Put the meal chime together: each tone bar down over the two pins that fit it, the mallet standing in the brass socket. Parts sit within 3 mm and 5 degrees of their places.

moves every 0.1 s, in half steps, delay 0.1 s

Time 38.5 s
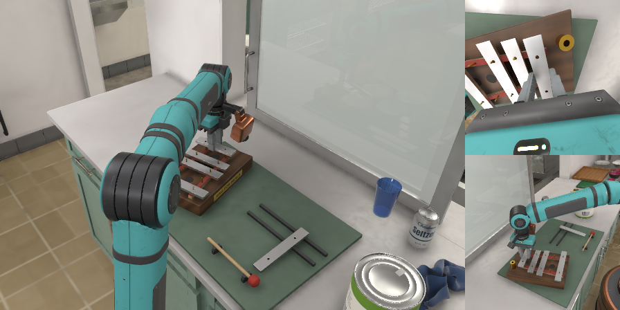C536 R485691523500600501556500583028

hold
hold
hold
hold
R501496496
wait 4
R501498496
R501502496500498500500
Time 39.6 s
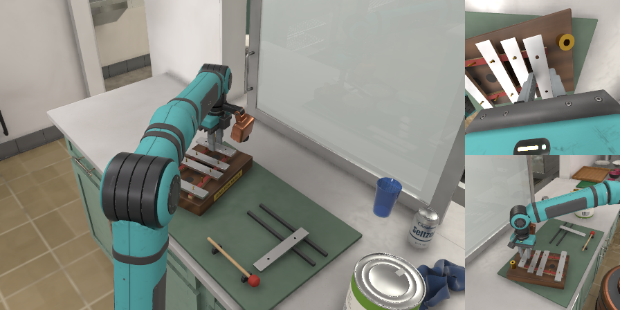C536 R485691522500600501556500583028

R501506496
R502508498
R502510498
R502510498
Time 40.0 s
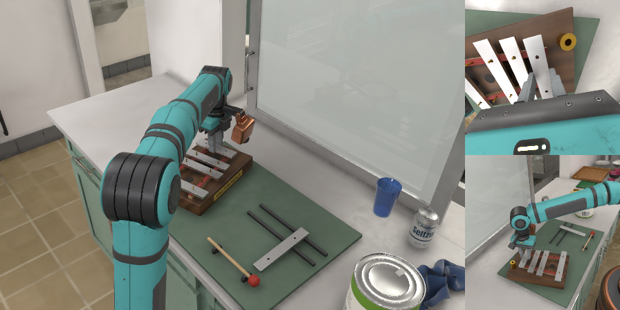C536 R485693522500600500555500584028

R499510496
R499510496
R499510496
R500510498
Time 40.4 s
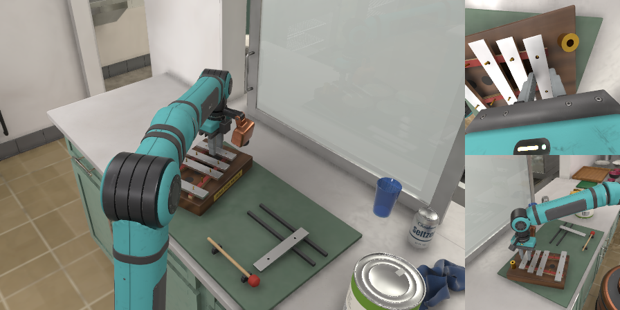C536 R485695522500600501555500584028

R500508498
hold
hold
hold
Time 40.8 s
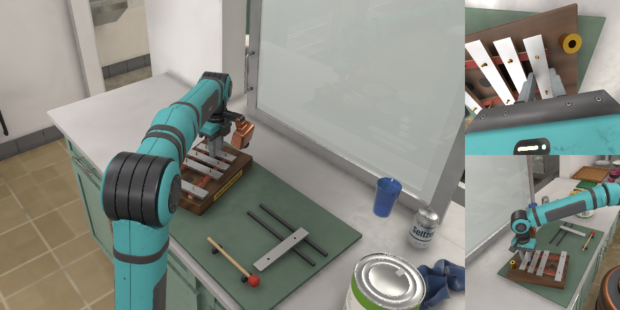C536 R485697522500600500555500584028

R502498498500500500510
R502498498500500500507
hold
hold
R500496498
